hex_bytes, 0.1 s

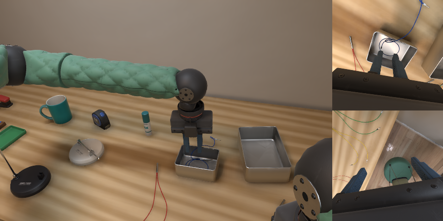R 136 409 153, 0 100 0, 27 0 -96, 110. L 22 546 591, 0 100 0, 99 0 -15, 24. Camera 626, -6 56 82, 99 11 0

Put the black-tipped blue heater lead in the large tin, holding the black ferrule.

8008008008008008000007BB7B687A808801815C79
